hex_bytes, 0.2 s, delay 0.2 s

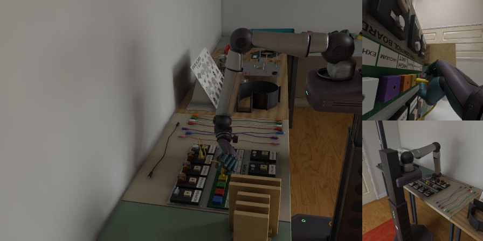R 109 836 1138, -51 69 -52, 63 -11 -77, 2, tips 17 34 106, 18 57 109, 6 45 64, -10 42 57, -22 41 52. Base. Camera 885, -3 46 89, 100 6 0

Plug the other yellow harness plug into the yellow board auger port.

8317F68227FC7A37F6FFF800800800800800800800800800800800800800800800800800800
